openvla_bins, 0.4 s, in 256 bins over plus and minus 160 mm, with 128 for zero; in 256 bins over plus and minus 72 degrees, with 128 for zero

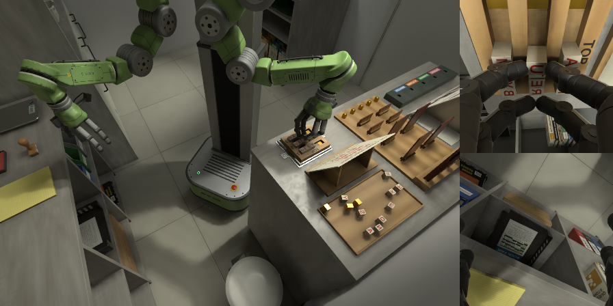R -498 -54 832, 4 60 80, 89 34 -30, 126, tips 18 -74 147, 18 74 147, -18 74 147, -18 -74 147. L 272 -65 865, -23 76 60, 50 62 -60, 14, tips 18 15 147, 18 -15 147, -18 -8 144, -18 7 144. Base. Camera 736, -4 -60 -80

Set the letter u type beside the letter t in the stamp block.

128 128 128 128 128 128 255 128 128 128 128 128 128 128 128 128 128 128 128 128 132 131 134 126 129 0 128 130 129 128 125 128 128 126 129 128 130 129 128 128 128
